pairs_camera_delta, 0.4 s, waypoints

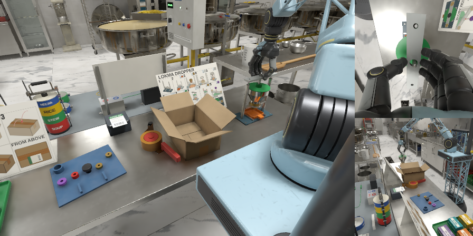R 453 -236 1051, 1 81 59, -46 -52 72, 30, tips 0 -28 176, 30 25 178, 0 25 178, -30 25 178. Camera 1470, -3 -83 -56

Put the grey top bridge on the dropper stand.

position x=+1 y=+16 z=+11 rotation rx=+0.0 ry=+0.0 rz=+0.0 grip=-15 thumb thumb_x=+0 thumb_y=+21 thumb_z=-7 index index_x=+0 index_y=-10 index_z=-3 middle middle_x=+0 middle_y=-11 middle_z=-3 ring ring_x=+0 ring_y=-10 ring_z=-3
